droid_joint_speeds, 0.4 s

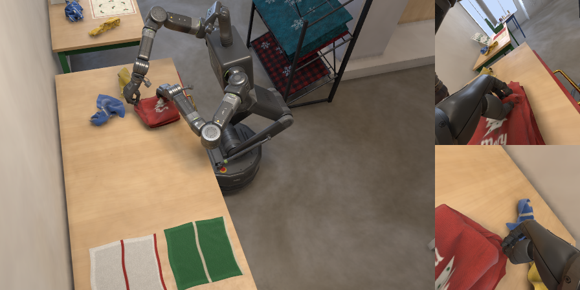R joints 122 9 -118 83 94 -57 61, 560 24 847, -23 -6 -97, 94 23 -23, 0, tips 15 44 122, 22 52 125, 5 52 125, -13 47 122, -28 50 110. L joints 83 49 -73 125 88 -52 -8, 394 40 851, 3 -17 -98, -17 97 -18, 2, tips 17 -41 123, 27 -58 126, 3 -59 126, -13 -52 122, -28 -53 110. Torso joints 173. Base. Camera 690 1542 2383, -24 -57 -78, -95 31 6

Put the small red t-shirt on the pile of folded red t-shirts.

[0.01, 0.18, 0.08, 0.46, -0.65, 0.03, 0.56, 1.00, 0.000, 0.000, 0.000, 0.000, 0.000, 0.000, 0.000, 0.000, 0.000, 0.000, 0.000, 0.000, 0.000, 0.000, 0.000, -0.01, 0.00, -0.01, -0.01, 0.00, 0.01, -0.01, 1.00, 0.000, 0.000, 0.000, 0.000, 0.000, 0.000, 0.000, 0.000, 0.000, 0.000, 0.000, 0.000, 0.000, 0.000, 0.000, 0.004, 0.000, 0.000, 0.000]
